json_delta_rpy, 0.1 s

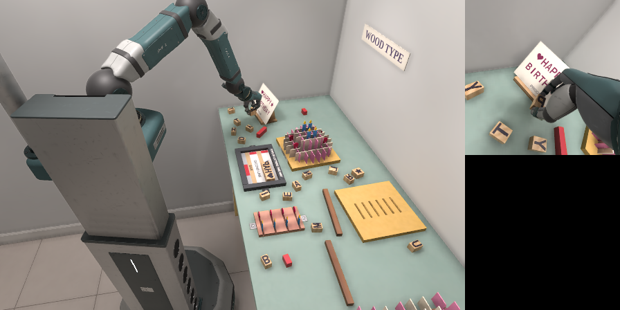R 564 -350 66, 16 8 -98, 65 -76 4, 14, tips 15 27 124, 16 68 125, 6 44 63. Base. Camera -608 -423 824, 74 11 -66, 11 -99 -5

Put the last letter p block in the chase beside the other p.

{"arm": {"position": {"x": -5.1, "y": -3.2, "z": 0.2}, "rotation": {"roll": 0.0, "pitch": 0.5, "yaw": -0.5}, "grip": 0.00}}
